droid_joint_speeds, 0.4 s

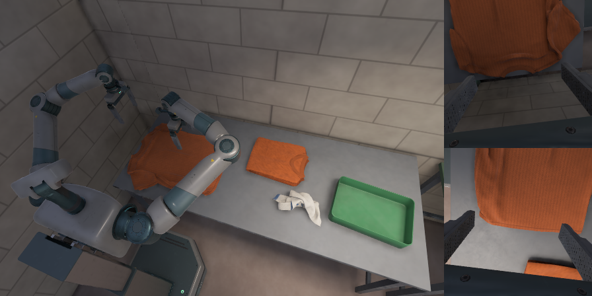R joints 103 34 -84 103 -77 99 -19, 576 -151 379, 1 1 -100, 100 0 1, 126. L joints 112 35 -88 93 108 -103 -29, 604 189 452, 1 1 -100, -100 0 -1, 126. Torso joints 773. Base. Camera -50 -683 1342, 52 27 -81, 33 -94 -10

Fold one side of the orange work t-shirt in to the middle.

[0.00, 0.00, 0.00, -0.01, 0.00, 0.00, -0.01, 0.01, 0.00, 0.00, 0.00, -0.01, 0.00, 0.00, -0.01, 0.02, 0.000, -0.035, -0.057, 0.010]
